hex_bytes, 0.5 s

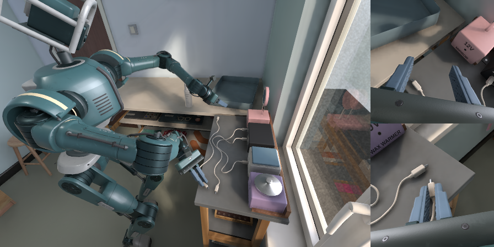R 12 602 413, 51 63 -58, -75 0 -66, 11. L 159 496 849, 69 67 28, 39 -1 -92, 60. Base. Camera 620, -6 59 80, 100 10 0

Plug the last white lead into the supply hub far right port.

8F867B6B29057FE72BFFF800800800800800800757800800800
